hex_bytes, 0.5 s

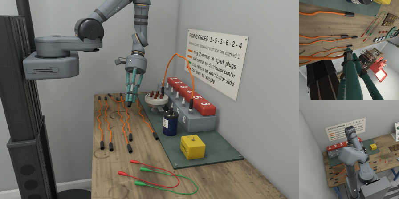R -77 348 874, -11 84 -54, 89 -15 -43, 20. Base. Camera 515, 1 37 93, 100 -3 0

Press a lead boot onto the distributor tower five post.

9C28A156AAA5BA37F8EBD800800800
